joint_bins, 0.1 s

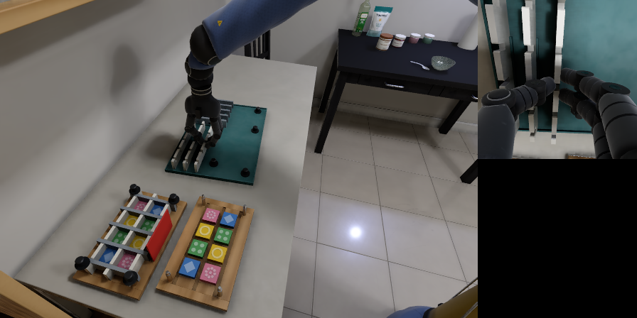R joints 21 118 -84 75 -34 39 -46, 118 -1124 51, 1 1 -100, -44 90 0, 3, tips 0 -14 176, 15 11 179, -15 12 178. Torso joints 623. Base. Camera 598 -643 623, -58 -41 -70, -60 80 3

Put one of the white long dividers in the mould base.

127 130 129 129 127 129 128 0 128 128 128 128 128 128 128 128 128 128 128 128 128
